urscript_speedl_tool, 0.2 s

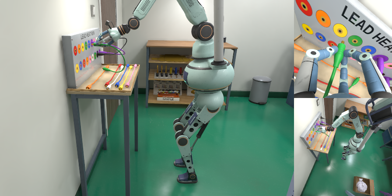R -300 189 1425, -88 47 -8, -9 2 100, 12, tips 0 -22 146, 5 7 144, -9 9 144. Base. Camera 1245, 1 36 93, 100 -1 0

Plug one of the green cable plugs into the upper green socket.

speedl(in_tool([-0.019, 0.131, 0.039, -0.34, 0.01, 0.28]), a=5)
rq_move(233)
set_thumb([0.000, 0.000, 0.000])
set_index([0.000, 0.000, 0.000])
set_middle([0.000, 0.000, 0.000])
set_base([0.000, 0.000, 0.00])
